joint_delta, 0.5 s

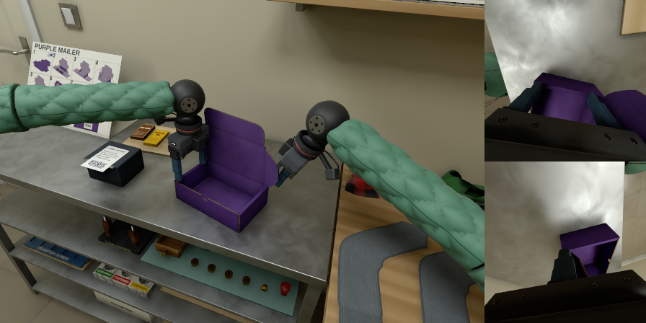R joints 88 36 -74 96 99 -83 -14, 819 -45 105, 5 40 -92, -97 24 6, 0. L joints 105 43 -100 97 100 -90 -50, 813 206 77, 0 1 -100, 97 -24 0, 89. Torso joints 474. Base. Camera 242 -136 563, 78 26 -57, 35 -94 5

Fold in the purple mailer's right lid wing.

R502529491619342622544500 L493501496502496512507501 T496 B500500500
